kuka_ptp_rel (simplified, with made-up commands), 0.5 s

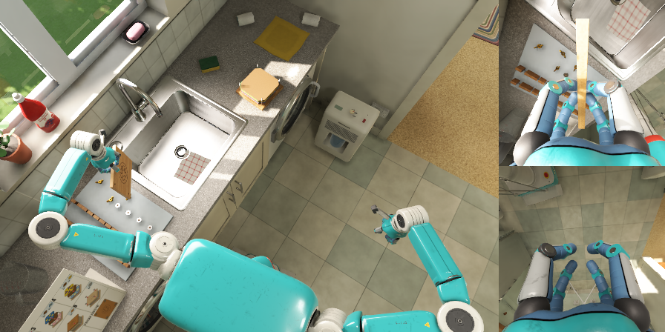R joints 116 84 -119 109 112 -72 96, 418 -381 231, 1 0 -100, 50 -86 0, 26, tips 0 -20 123, 20 0 123, 0 20 123, -20 0 123. L joints 64 128 -74 103 -66 82 -27, 244 632 264, 0 0 -100, 96 -29 0, 13, tips 0 13 122, 13 0 122, 0 -13 123, -14 0 122. Torso joints 556. Base. Camera 47 -48 1438, 32 16 -93, 40 -92 -3

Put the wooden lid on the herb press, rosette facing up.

R: GRIP(26.6)
L: PTP_REL {A1 1.66, A2 -19.41, A3 14.33, A4 0.03, A5 -5.55, A6 9.62, A7 40.79}
L: GRIP(0.0)
